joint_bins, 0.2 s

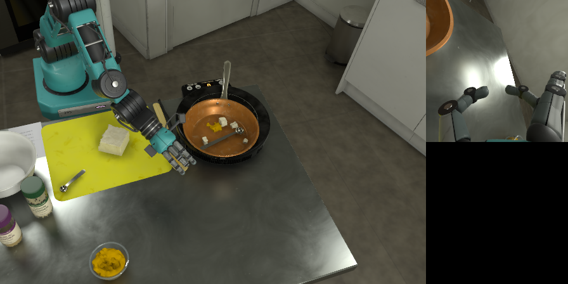R joints -17 34 107 -20 -19 14, 610 284 1063, 69 55 -48, 65 -16 75, 24, tips 0 -20 107, 19 85 110, 0 19 109, -19 86 108. Camera 1239 61 2001, -57 26 -78, 32 94 9

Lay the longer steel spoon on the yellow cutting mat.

127 127 122 118 147 77 59 128 128 128 128 128 128 128 128 128 128 128 128
